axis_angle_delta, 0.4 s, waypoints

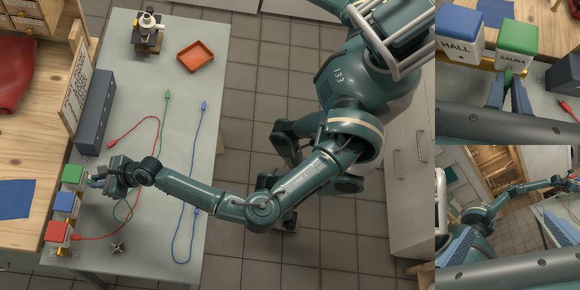R 303 -81 1304, -14 98 -17, 98 11 -17, 110. L 672 506 978, 74 16 -65, 21 -98 -1, 13. Base. Camera 319 807 2098, 5 -43 -90, -95 -31 9

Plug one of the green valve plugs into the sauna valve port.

right position: 0.0 0.0 0.0
left position: 1.6 0.4 0.1; rotation: 0.19 -0.98 0.09 0.3; gripper: 0.0
base: 0.0 0.0 0.0
